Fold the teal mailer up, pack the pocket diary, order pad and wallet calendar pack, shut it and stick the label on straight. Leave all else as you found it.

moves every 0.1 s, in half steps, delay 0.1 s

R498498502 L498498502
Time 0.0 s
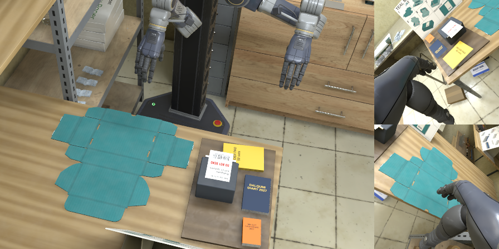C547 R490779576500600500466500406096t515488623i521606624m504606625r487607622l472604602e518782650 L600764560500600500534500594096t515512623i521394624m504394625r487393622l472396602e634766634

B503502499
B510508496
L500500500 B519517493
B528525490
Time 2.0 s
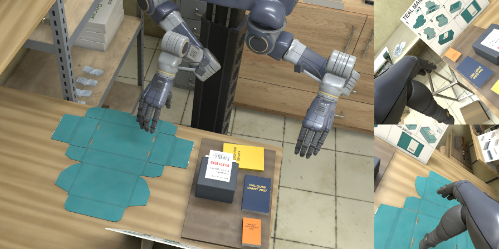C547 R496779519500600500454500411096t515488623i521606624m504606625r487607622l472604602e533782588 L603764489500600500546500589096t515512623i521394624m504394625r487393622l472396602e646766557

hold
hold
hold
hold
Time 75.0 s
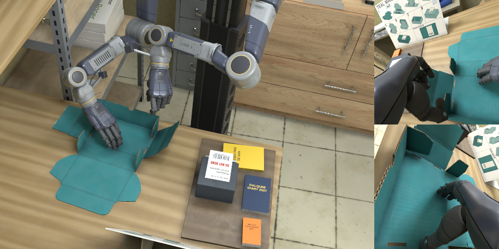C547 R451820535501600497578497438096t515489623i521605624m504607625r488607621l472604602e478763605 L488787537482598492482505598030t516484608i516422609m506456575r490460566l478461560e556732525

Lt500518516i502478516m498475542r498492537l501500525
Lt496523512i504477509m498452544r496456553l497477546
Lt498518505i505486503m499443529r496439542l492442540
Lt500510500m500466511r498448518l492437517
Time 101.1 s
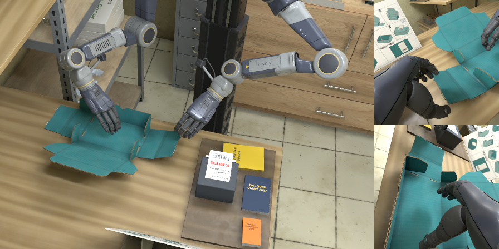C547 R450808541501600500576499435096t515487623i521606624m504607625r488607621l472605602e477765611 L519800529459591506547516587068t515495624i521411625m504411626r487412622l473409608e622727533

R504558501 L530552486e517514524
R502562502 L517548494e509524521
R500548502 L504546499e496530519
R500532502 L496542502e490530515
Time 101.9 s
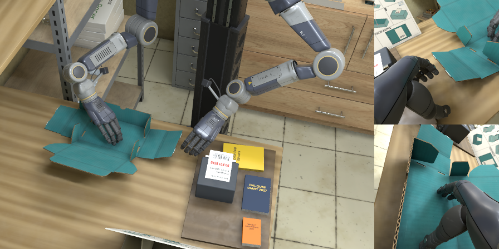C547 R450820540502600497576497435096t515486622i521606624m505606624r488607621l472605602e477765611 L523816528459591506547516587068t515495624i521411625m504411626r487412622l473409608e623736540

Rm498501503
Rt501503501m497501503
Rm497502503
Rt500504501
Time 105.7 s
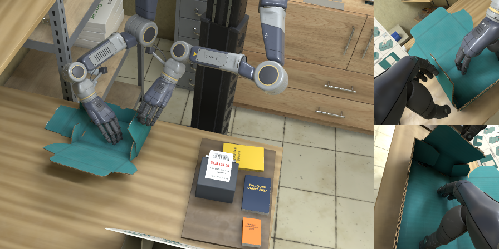C547 R450820541502600497577497436096t515487622i521606624m504607625r488607621l472605602e476765611 L485795540481598499549511587068t515494624i520412626m504411626r487412622l473409608e577740526

Le495492495
Li501500499
hold
hold
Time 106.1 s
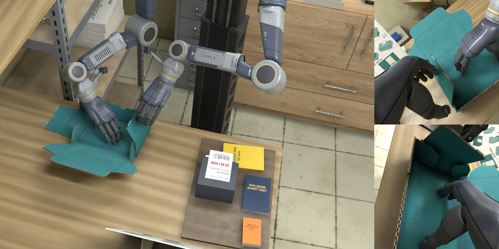C547 R450820541502600497577497436096t515487622i521606624m504607625r488607621l472605602e476765611 L485795540481598499549511587068t515494624i521412625m504411626r487412622l473409608e576739525

Rm495498502 L503494496
L511484493
L521474489
L529466488
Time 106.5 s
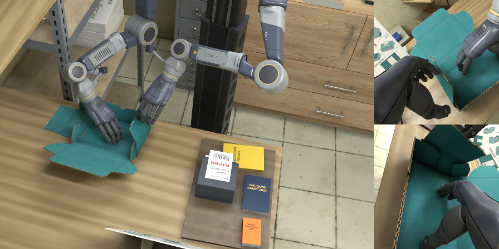C547 R450820541502600497577497436096t515487622i521606624m504607625r488607621l472605602e476765611 L488791539481598499549511587068t515494624i521412625m504411626r487412622l473409608e579737524

L527468488
L519476489
L509486493
hold
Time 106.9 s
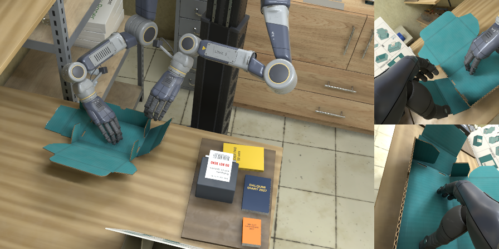C547 R450820541502600497577497436096t515487622i521606624m504607625r488607621l472605602e476765611 L492786537481598499549511587068t515494624i521412625m504411626r487412622l473409608e584735523

L498502496
Rm496498503 Le498494496
hold
hold
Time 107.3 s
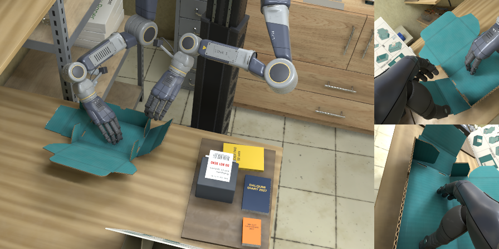C547 R450820541502600497577496436096t515488622i521606624m504607626r488607621l472605602e476765611 L492786537481598499549510587068t515494624i521412625m504411626r487412622l473409608e584734522

hold
Rm496498502
hold
Rm496498501 L499502494
hold
L498502496
hold
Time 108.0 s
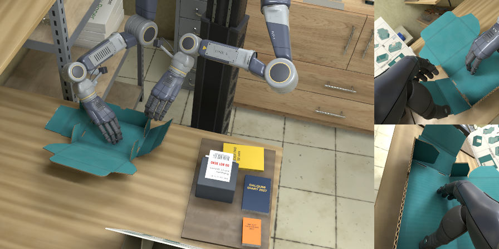C547 R450820541502600497577497436096t515487622i521606624m504607625r488607621l472605602e476765611 L492786537481598499549510587068t515494624i521412625m504411626r487412622l473409608e584734522

Rm496497502
hold
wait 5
R502526504 L492504497498512498500
R501518504 L483504496496526497500
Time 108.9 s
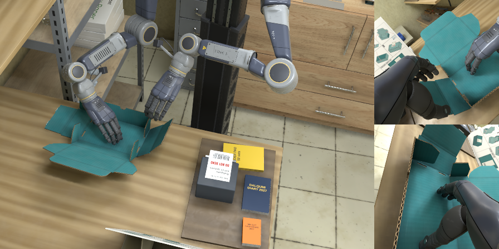C547 R450820541502600497577497436096t515488622i521606624m504607625r488607621l472605602e476765611 L492786537482598499552511585068t515494624i521412625m504411626r487412622l473409608e584733522

R500500502 L473504493493546493500e497454474
R500480502 L463504495493564489500e487430463
R500460500504504503500m498496501 L459504497492574487500e475414463
R501446504502504502500t499498500m501500499 L460502501492578487500e461400467
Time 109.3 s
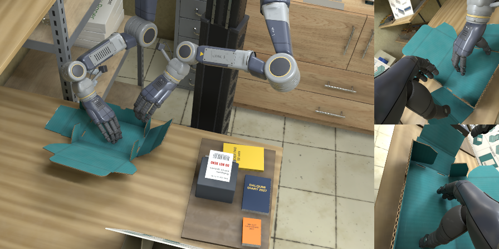C547 R450816540501600500576499435096t516491623i521606624m501604627r487607621l472605602e477766612 L484788535490599500584509553068t515494624i521412625m504411626r487412622l473409608e581720515

R499454506500508500500t499497499m502502498 L462500503495572491500e445396477
R497466504500514500500 L466502502497564490500e430384487
R492472503500518500500t499498500m502502499 L470504500499554492500e417392501
R490476501500520500500e502500500 L474504499499538496500e431424511
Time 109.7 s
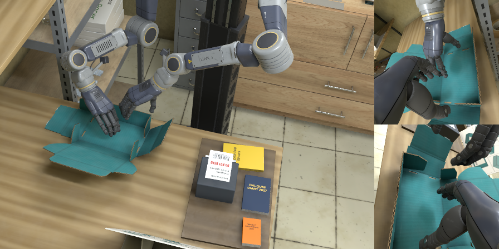C547 R449807541501600500569499428096t515488623i521606624m503606625r488607621l472605602e478766613 L477788535498600500600502506068t515494624i521412625m504411626r487412622l473409608e566696512

R490480501500522500500 L480506499500526498500e444452515
R490480501500524500500 L484510500500522498500e455474514
R486472502500532498500 L486512502500516498500
R482464502502542498500 L489518506500510500500
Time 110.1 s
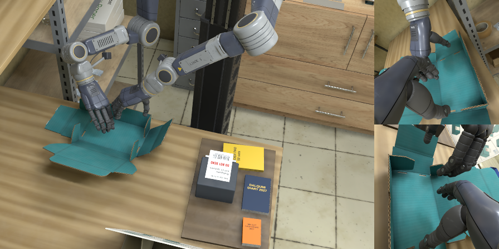C547 R446802541502600500553499415096t515488623i521606624m504606625r488607621l472605602e480767615 L472790534500600500599500489068t515494624i521412625m504411626r487412622l473409608e557690515

R480466503502548498500 L491522507500508500500
R478470501502546500500 L493522505
R478484499502546500500 L491524507
R475494497504548498500 L491524507
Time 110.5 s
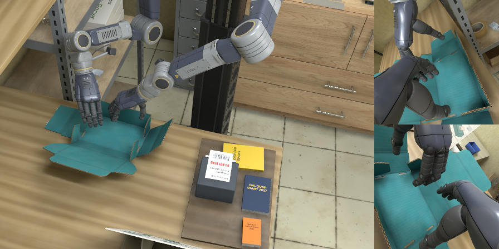C547 R441796541503600500520500402096t515488623i521606624m504606625r488607621l472605602e482768618 L470795535500600500599500485068t515494624i521412625m504411626r487412622l473409608e555697515

R473500497506550497500 L493524505500500500500
R475502497506550499500 L495524505
R479502497504542499500 L497526504
R484502498504536499500 L497530504e491528507
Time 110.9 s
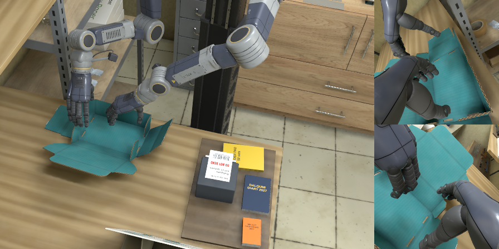C547 R435796540506600503484504401096t515488623i521606624m504606625r488607621l472605602e483768619 L468801536500600500599500485068t515494624i521412625m504411626r487412622l473409608e554703516

R488500500504526501500 L497546504e489544511
R494500501502516502500 L497566504e494564515
R498500500 L499570504e500572518
L502560502e504566518
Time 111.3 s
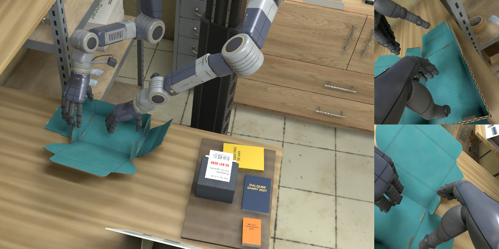C547 R433797540506600504470506405096t515488623i521606624m504606625r488607621l472605602e484768619 L467814537500600500599500485068t515494624i521412625m504411626r487412622l473409608e552715519

R502498500500500500500 L504544501e506550515
R502500502 L502532502e504538514
L502526502e504530512
L506534501e504534514
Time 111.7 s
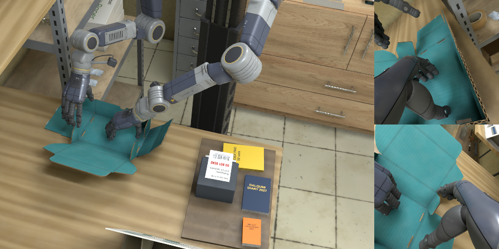C547 R433796540506600504470505405096t515488623i521606624m504606625r488607621l472605602e483768619 L466820536499600500599501486068t515496624i521412625m505415625r487412622l473409608e553722521

L508536501t500498501m499496501e506532511
Lt500497501m498495501e505528509
Li499499500m498494501
Lt500496501i499498501
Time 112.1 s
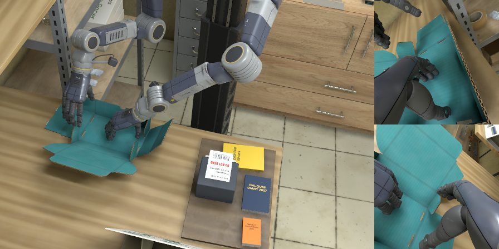C547 R433797540506600504470506405096t515488623i521606624m504606625r488607621l472605602e483768618 L466820536499600500599501486068t515497624i522413625m504415624r487412622l473409608e553723522

Lt500495501m498493502
Rt501497499i501508497m500509499r499509497l497506496 Lm499492502
Rt501487495 Lt499494501
Rt502482492i501507497m500508499r499507498 Li499497500m499493501
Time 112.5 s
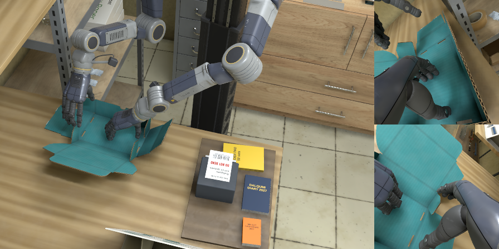C547 R433796540506600504470505405096t515484622i522612622m504613625r487613619l470608600e483768618 L466820536499600500599501486069t515497624i522413626m504413625r487412622l473409608e553723522

Ri500503499l499503497 Lt499494501
Li498497500m499493501
Rt500493496 Lt499494501
Rl499503498 Lt499493501m500492502
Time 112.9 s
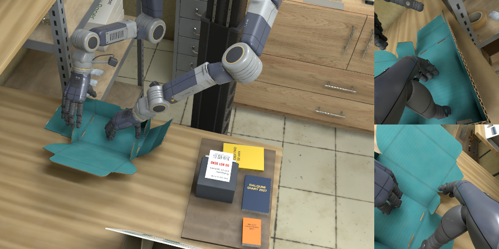C547 R433796540506600504470505405096t517474617i522613621m503616624r486616619l470609600e483768618 L466820536499600500599501486068t515496625i521412626m503413625r487412622l473409608e553723522

Lt500495500i499500500m500498501
Lt500492500i500503500m501501500
Lt500486500i500507500m500503500
Lt500483500i499508500
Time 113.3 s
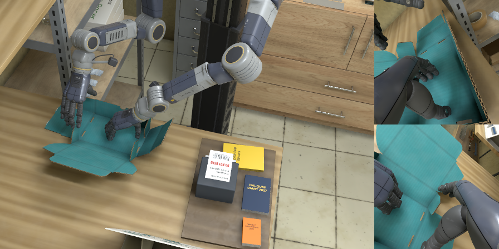C547 R433796540506600504470506405096t517471615i522613621m503616624r486616619l469612597e483768618 L466820536499600500599501486069t516497624i522413625m504414625r487412622l473409608e553723522

Lt500486500i499505500m500501500
Lt500489500i499503500
R498502496502500500500 Lt500492500i499501500m500499500
R493506489510500497500 Lt500493500
R489510479517500494500 Lt500494501m500499501
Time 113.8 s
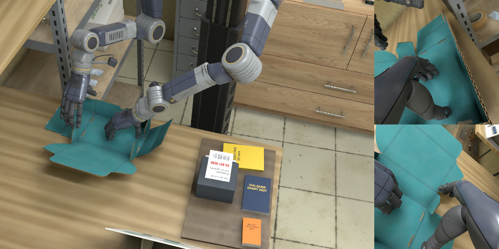C547 R433797540507600507470509405096t517471615i522613621m503616624r486616619l469612597e482767616 L466820536499600500599501486069t515497624i522413625m504414624r487412622l473409608e553723522

R484516472523500493500 Li499500501m500499501
R484520474525500493500 Lt500495501
R490524487519498493500 L512536502m500498501
R498526502512498496500 Lt499495500i499499500
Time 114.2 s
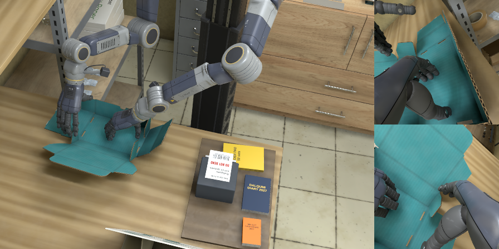C547 R431801536512596524472526408096t517471615i522613621m503616624r486616619l469612597e477763605 L466820536499600501599501486069t516498624i522414626m504414625r487412622l473409608e553723522

R504518512510500497500
R504508518510500497500 Lt499496501
R507502523512500496500m501497501
R508502529512500496500m502492503 Lt500496501
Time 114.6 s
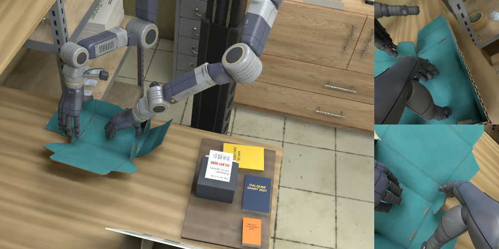C547 R432802539514595529472532409096t517471615i522613621m504623621r486616619l469612597e477763605 L466820536499600500599501486069t515497624i522413625m504414625r487412622l473409608e553723522

R511508535506500497500m502485505
R513514541502500498500
R516522544496500501500m500484505
R516532544492500501500m499484505
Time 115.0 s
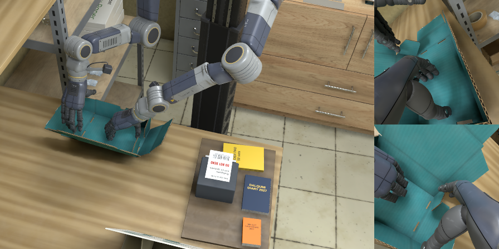C547 R434801545511596524471527408096t517470615i522613621m505622621r486616619l469612597e481766612 L466820536499600500599501486069t516497624i522413625m504414625r487412622l473409608e553723522

R516536542490502501500m498485504
R515538538490502501500m497486504
R512538529488506502500m497490504
R508534517484508502500m498494504 Lt500497500
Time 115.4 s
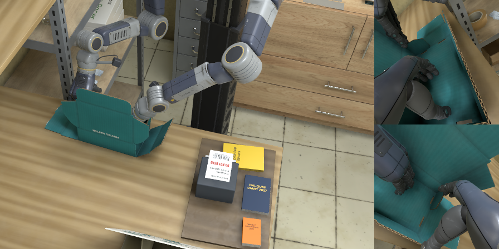C547 R437804551506600508468509406096t517470615i522613621m503615623r486616619l469612597e487770629 L466820536499600500599501486069t515497624i521413625m504413625r487412622l473409608e553723522

R508532513486510504500m500494504
R509530511486512504500m501494504
R509528509488512502500m502494504
R507524505492510501500m502492504
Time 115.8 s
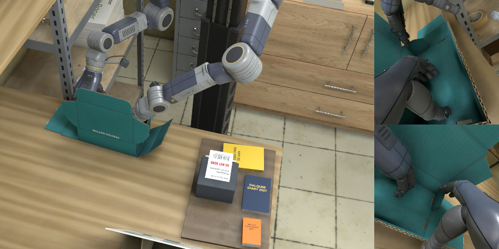C547 R438807552500600491461492408096t517470615i522613621m504620623r486616619l469612597e491769643 L466820536499600500599501486069t515497624i521413625m504413625r487412622l473409608e553723522

R504518501498506498500m502488504
Rm501486504
Rm501487503
Rm500488503
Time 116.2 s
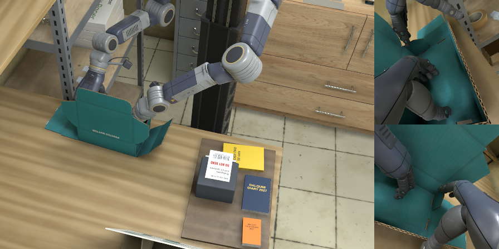C547 R439808552499599488458489410096t517470615i522613621m505619624r486616619l469612597e492769645 L466820536499600500599501486069t515497624i521413625m504413625r487412622l473409608e553723522

R500514502
R498514500506500497500m499488503
R496514499
Rm498488503
Rm498488502
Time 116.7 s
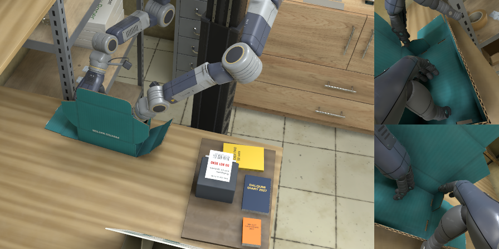C547 R439808552499599488459488410096t517470615i522613621m504617624r486616619l469612597e492769645 L466820536499600500599501486069t515497624i521413625m504413625r487412622l473409608e553723522

R498516502m497488502
Rm497488503
Rt499502501m497488504
Rt498512506m498490504
Rt498521508m499491504
Rm499491504
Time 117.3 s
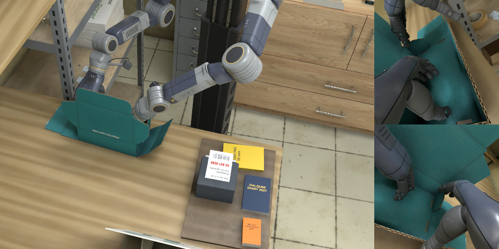C547 R439808551499599487459488410096t516477619i522613621m503617624r486616619l469612597e492769645 L466820536499600500599501486069t515497624i521413625m504413625r487412622l473409608e553723522

Rt499516504m500491504
Rt498508501
Rt497501500m501490503
Rm501490502
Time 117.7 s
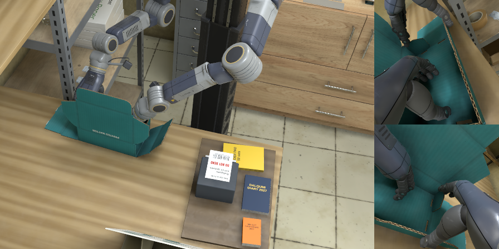C547 R439808552498599487459488410096t514494623i522613621m504617624r486616619l469612597e492769645 L466820536499600500599501486069t515497624i521413625m504413625r487412622l473409608e553723522

Rm501491501
Rt498500499m500492501
Rm499491501
Rt498501500m498490503
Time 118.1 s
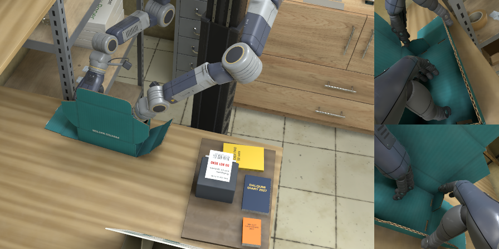C547 R438808552499599488458488410096t512492623i522613621m505617623r486616619l469612597e492769645 L466820536499600500599501486069t515497624i521413625m504413625r487412622l473409608e553723522

Rm498489504
Rm497491504
R496514499t500501500m497493504
R495514495t502502500m498493504
Rt504502500m499493504
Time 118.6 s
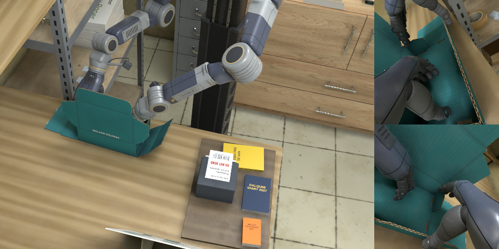C547 R438808551499599487458488410096t511492623i522613621m502617624r486616619l469612597e491769644 L466820536499600500599501486069t515497624i521412625m504413625r487412622l473409608e553723522

Rt506501500m502491504
Rt506501501m504488504
Rt505501501m505486504
Rt505503501m505487503
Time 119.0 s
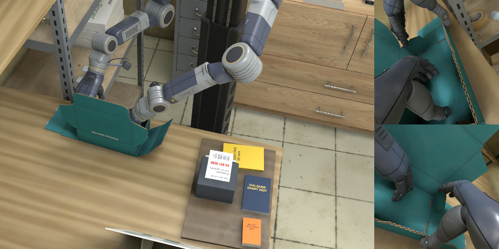C547 R438808551498599487458488410096t516492623i522613621m504619624r486616619l469612597e491769644 L466820536499600500599501486069t515497624i521413625m504413625r487412622l473409608e553723522

Rt502502501
Rt498502500m500488502
Rt494501500m496489502
Rt492502500m493490502
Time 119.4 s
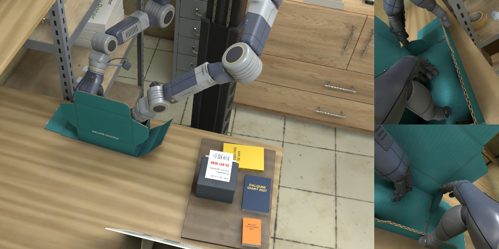C547 R438808551498599487458488410096t517492623i522613621m507614624r486616619l469612597e491769644 L466820536499600500599501486069t515497624i521413625m504413625r487412622l473409608e553723522

Rt492502500m492494502
R498516500t493503500m492496502
hold
hold
